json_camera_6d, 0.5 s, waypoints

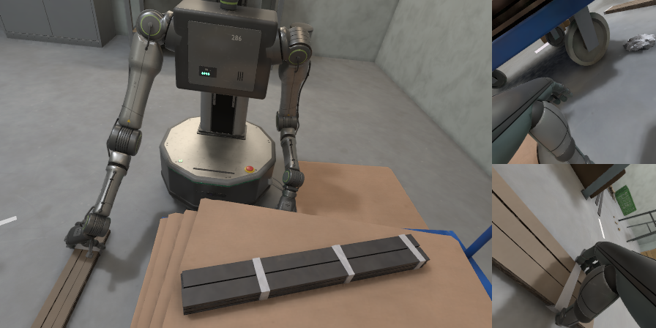R -652 340 1206, -4 52 85, -100 -5 -1, 93, tips 18 -1 149, 25 110 149, 5 110 149, -15 109 144, -33 108 129. L 131 293 1327, -22 78 59, 12 -58 81, 114, tips 18 19 144, 25 -131 145, 5 -131 146, -15 -132 141, -33 -127 120. Camera 1125, 12 -77 -63
{"right": {"position": [-0.652, 0.340, 1.206], "rotation": [-0.036, 0.850, -0.525, -0.999, -0.052, -0.015], "gripper": 0.093, "thumb": [0.018, -0.001, 0.149], "index": [0.025, 0.110, 0.149], "middle": [0.005, 0.110, 0.149], "ring": [-0.015, 0.109, 0.144], "little": [-0.033, 0.108, 0.129]}, "left": {"position": [0.131, 0.293, 1.327], "rotation": [-0.967, -0.251, -0.039, 0.118, -0.580, 0.806], "gripper": 0.114, "thumb": [0.018, 0.019, 0.144], "index": [0.025, -0.131, 0.145], "middle": [0.005, -0.131, 0.146], "ring": [-0.015, -0.132, 0.141], "little": [-0.033, -0.127, 0.120]}}

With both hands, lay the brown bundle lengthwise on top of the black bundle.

{"right": {"position": [-0.704, 0.271, 1.283], "rotation": [-0.039, 0.851, -0.524, -0.998, -0.054, -0.013], "gripper": 0.078, "thumb": [0.018, 0.027, 0.149], "index": [0.025, 0.094, 0.149], "middle": [0.005, 0.102, 0.149], "ring": [-0.014, 0.104, 0.145], "little": [-0.033, 0.108, 0.129]}, "left": {"position": [0.131, 0.293, 1.327], "rotation": [-0.967, -0.250, -0.039, 0.118, -0.580, 0.806], "gripper": 0.114, "thumb": [0.018, 0.019, 0.144], "index": [0.025, -0.131, 0.145], "middle": [0.005, -0.131, 0.146], "ring": [-0.015, -0.132, 0.141], "little": [-0.034, -0.129, 0.118]}}
